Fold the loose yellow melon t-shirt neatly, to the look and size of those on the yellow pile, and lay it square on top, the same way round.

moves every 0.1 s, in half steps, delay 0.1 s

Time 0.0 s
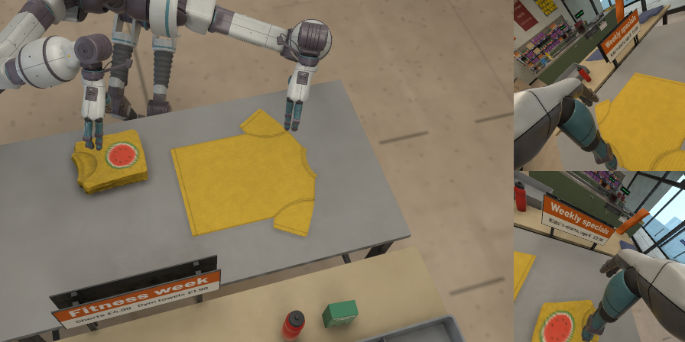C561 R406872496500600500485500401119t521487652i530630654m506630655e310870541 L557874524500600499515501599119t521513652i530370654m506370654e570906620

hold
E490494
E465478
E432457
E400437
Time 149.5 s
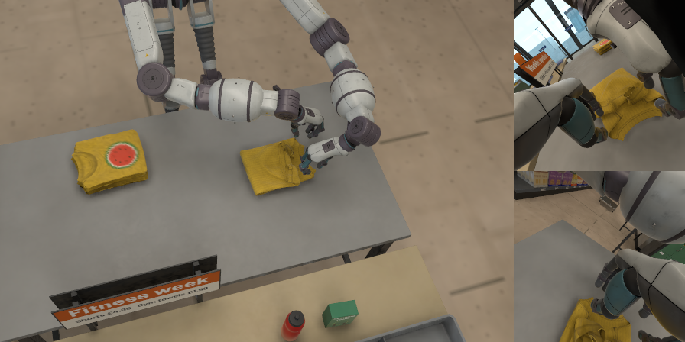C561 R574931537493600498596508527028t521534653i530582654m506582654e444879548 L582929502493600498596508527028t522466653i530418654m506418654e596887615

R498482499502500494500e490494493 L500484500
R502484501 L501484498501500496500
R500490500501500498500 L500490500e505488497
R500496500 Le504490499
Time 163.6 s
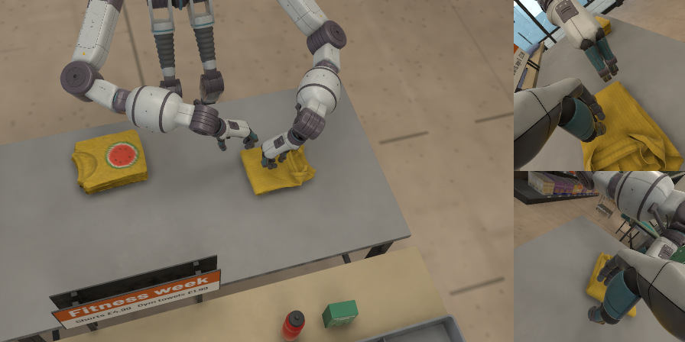C561 R511929520500600500596500527062t521517653i530599654m506599654e382883548 L550933509516599505595484527006t521455653i530429655m506429654e594891615

L503510505
L503512505499500504500
L503510505
L502510507499500504500
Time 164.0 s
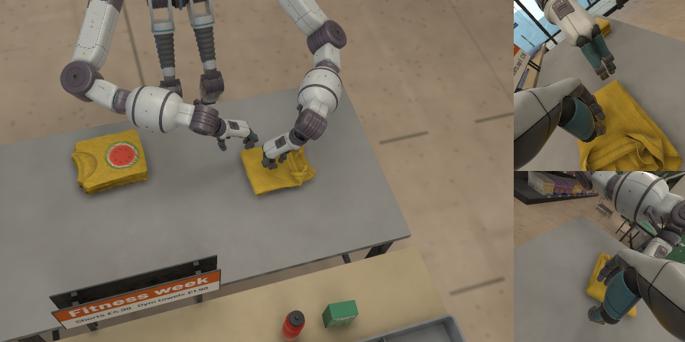C561 R511929520500600500596500527062t521517653i530599654m506599654e383883548 L550935509513599504595486527006t521455653i530429655m506429654e595893617

L501510504
L501510502
L500510500
L500510500
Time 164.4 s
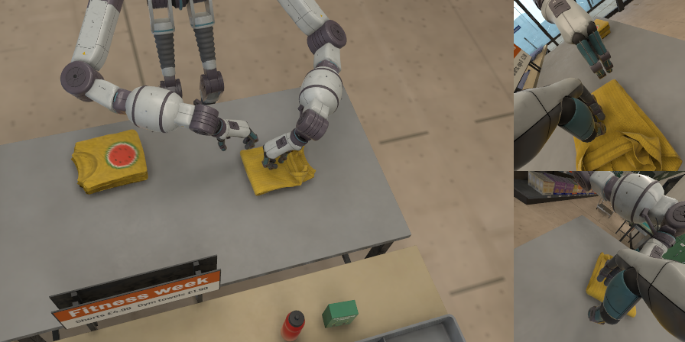C561 R511929520500600500596500527062t521517653i530599654m506599654e383883548 L550937510511599503596488527006t521455653i530429655m506429654e595894619

L500512500
L500510500
L500512500
L500512500
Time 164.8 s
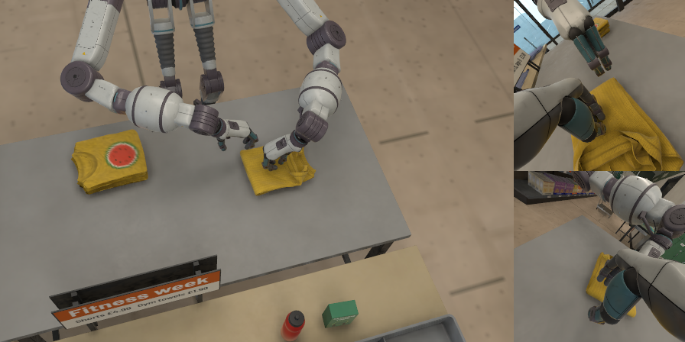C561 R511929520500600500596500527062t521517653i530599654m506599654e383883548 L551939510511599503596488527006t521455653i530429655m506429654e595895619

L500512500
L500512500
L500512500
L500512500
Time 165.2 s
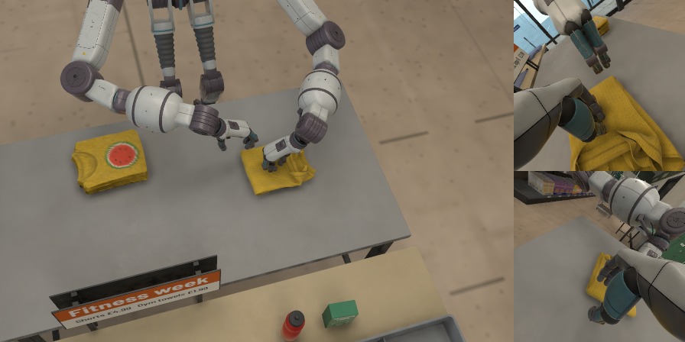C561 R511929520500600500596500527062t521517653i530599654m506599654e383883548 L550942510511599503596488527006t521455653i530429655m506429654e594896619

L500510500
L500512500
hold
L500498500
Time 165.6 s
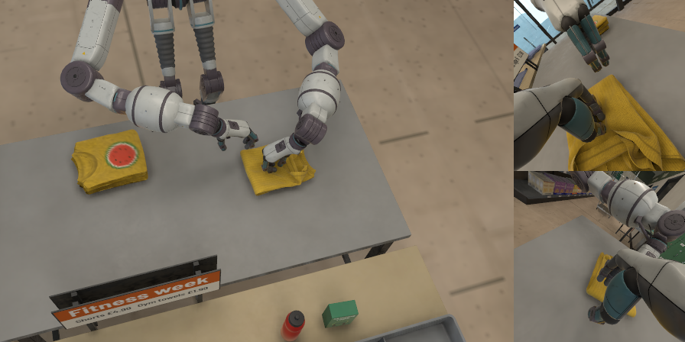C561 R511929520500600500596500527062t521517653i530599654m506599654e383883548 L550943510511599503596488527005t521455653i530430655m506430654e594896620

Li500498500
Lm500498501
hold
hold
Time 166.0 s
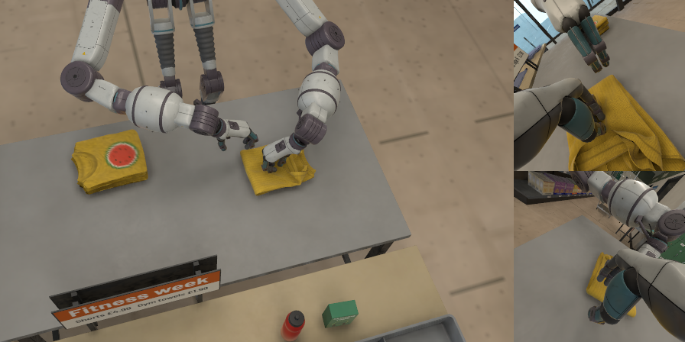C561 R511929520500600500596500527062t521517653i530599654m506599654e383883548 L550943510511599503596488527006t521455653i530429654m506429654e594896620

Lm500498501
Lt498517500
Lt497523502
L502502501t494533502
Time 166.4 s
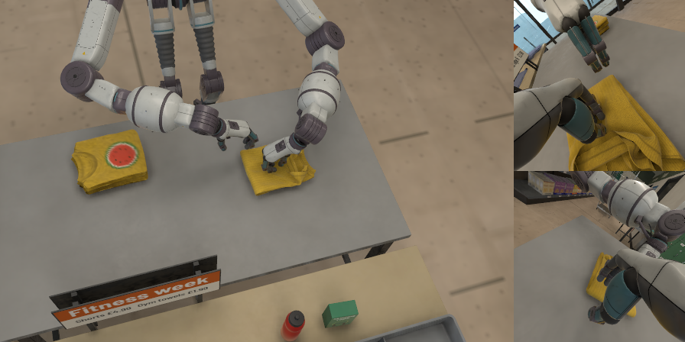C561 R511929520500600500596500527062t521517653i530599654m506599654e383883548 L550943510511599503595488527013t520463653i530429654m506429654e594896620

Lt495531500
Lt495529498
Lt496525496
Lt497520495
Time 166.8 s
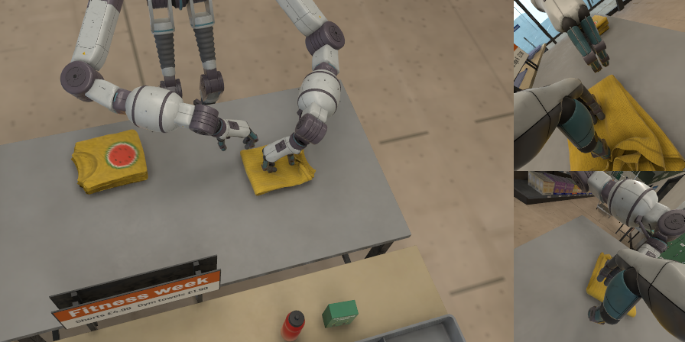C561 R511929520500600500596500527062t521517653i530599654m506599654e383883548 L550943510511599503596488527052t514501654i530429654m506429654e594896620

Lt497520493
Lt498515494
hold
hold
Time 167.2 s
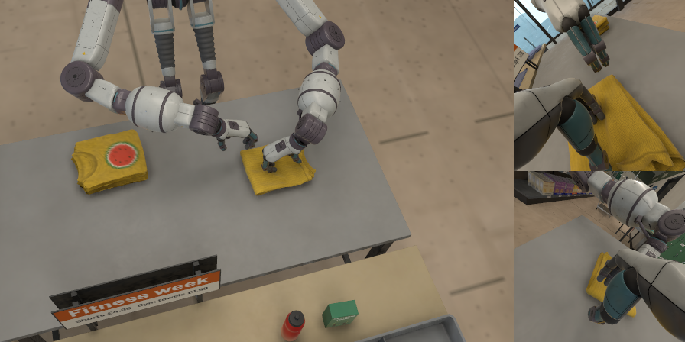C561 R511929520500600500596500527062t521517653i530599654m506599654e383883548 L550943510511599503596488527075t511524647i530429654m506428654e594896620

hold
hold
L500486500
L500468500
L501458498
